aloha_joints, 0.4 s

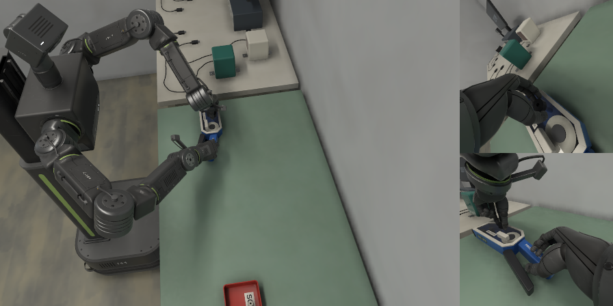R joints 101 57 -123 119 -126 14 -95, 484 -95 45, -11 63 -77, 97 24 6, 23, tips 13 22 105, 20 57 105, 5 57 105, -8 33 56, -18 33 50. L joints 118 -5 -137 83 108 -81 144, 526 52 54, -1 0 -100, -28 -96 0, 25, tips 13 -21 105, 20 -59 105, 5 -58 105, -8 -34 56, -18 -33 50. Torso joints 606. Base. Camera 538 -912 1080, 2 60 -80, 99 -12 -6
[2.068, -0.093, -2.392, 1.448, 1.891, -1.415, 2.519, 0.31, 0.013, -0.021, 0.105, 0.020, -0.059, 0.105, 0.005, -0.058, 0.105, -0.008, -0.034, 0.056, -0.018, -0.033, 0.050, 1.765, 1.002, -2.146, 2.070, -2.196, 0.243, -1.654, 0.28, 0.013, 0.022, 0.105, 0.020, 0.057, 0.105, 0.005, 0.057, 0.105, -0.008, 0.033, 0.056, -0.018, 0.033, 0.050, 0.606, 0.000, 0.000, 0.000]

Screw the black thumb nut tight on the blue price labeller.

[2.071, -0.080, -2.384, 1.476, 1.851, -1.398, 2.495, 0.22, 0.013, -0.021, 0.105, 0.020, -0.052, 0.106, 0.005, -0.055, 0.105, -0.008, -0.034, 0.055, -0.018, -0.033, 0.049, 1.755, 0.992, -2.149, 2.061, -2.194, 0.245, -1.651, 0.31, 0.013, 0.021, 0.104, 0.020, 0.058, 0.105, 0.004, 0.062, 0.108, -0.008, 0.033, 0.055, -0.018, 0.033, 0.049, 0.607, 0.000, 0.000, 0.000]
